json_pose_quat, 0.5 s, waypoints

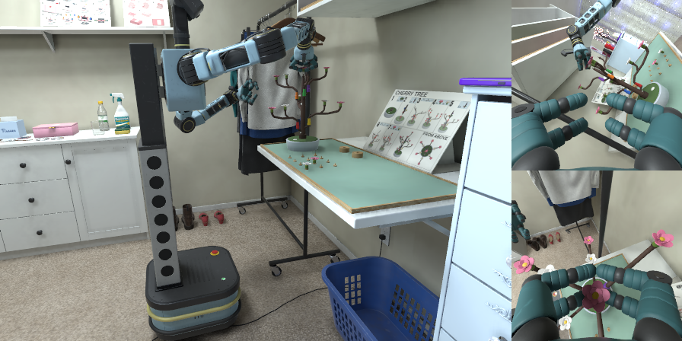R 573 -46 1182, 30 64 -71, 91 -41 1, 0, tips 19 -8 108, 19 7 107, -19 10 109, -19 -13 109. L 422 200 1091, 42 -89 18, -32 -33 -89, 20, tips 19 18 109, 19 -18 109, -19 -19 109, -19 19 109. Base. Camera -69 -1425 1168, 27 92 -29, 96 -29 -3
{"right": {"position": [0.573, -0.046, 1.182], "rotation": [0.203, -0.775, -0.502, -0.325], "gripper": 0.000, "thumb": [0.019, -0.008, 0.108], "index": [0.019, 0.007, 0.107], "middle": [-0.019, 0.010, 0.109], "ring": [-0.019, -0.013, 0.109]}, "left": {"position": [0.422, 0.200, 1.091], "rotation": [0.000, 0.273, -0.580, 0.767], "gripper": 0.020, "thumb": [0.019, 0.018, 0.109], "index": [0.019, -0.018, 0.109], "middle": [-0.019, -0.019, 0.109], "ring": [-0.019, 0.019, 0.109]}, "base": [0.000, 0.000, 0.000]}

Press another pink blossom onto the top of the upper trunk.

{"right": {"position": [0.572, -0.048, 1.173], "rotation": [0.209, -0.775, -0.500, -0.325], "index": [0.019, 0.006, 0.107], "middle": [-0.019, 0.008, 0.108], "ring": [-0.019, -0.011, 0.108]}, "left": {"gripper": 0.021, "thumb": [0.019, 0.019, 0.109], "ring": [-0.019, 0.019, 0.110]}}
